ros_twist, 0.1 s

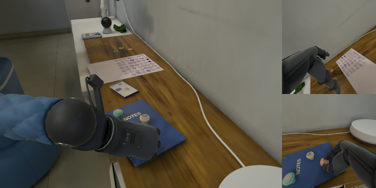R 567 -541 27, 16 57 -81, 89 -44 -13, 7, tips 17 28 124, 25 59 125, 6 45 64, -14 43 57. L 597 10 277, 0 0 -100, -100 0 0, 96, tips 17 13 122, 29 -106 123, 6 -107 125, -18 -107 121. Camera 467 -859 380, 26 80 -55, 95 -32 -2

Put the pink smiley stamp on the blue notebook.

right_twist: {linear: {x: 0.001, y: 0.005, z: 0.003}, angular: {x: -0.49, y: 0.11, z: 0.00}}
right_gripper: {position: 0.011}
right_thumb: {thumb_x: -0.001, thumb_y: -0.019, thumb_z: 0.001}
right_index: {index_x: 0.005, index_y: 0.030, index_z: 0.001}
right_middle: {middle_x: 0.000, middle_y: 0.000, middle_z: 0.000}
right_ring: {ring_x: 0.000, ring_y: 0.000, ring_z: 0.000}
left_twist: {linear: {x: 0.000, y: 0.000, z: 0.000}, angular: {x: 0.00, y: 0.00, z: 0.00}}
left_gripper: {position: 0.096}
left_thumb: {thumb_x: 0.000, thumb_y: 0.000, thumb_z: 0.000}
left_index: {index_x: 0.000, index_y: 0.000, index_z: 0.000}
left_middle: {middle_x: 0.000, middle_y: 0.000, middle_z: 0.000}
left_ring: {ring_x: 0.000, ring_y: 0.000, ring_z: 0.000}
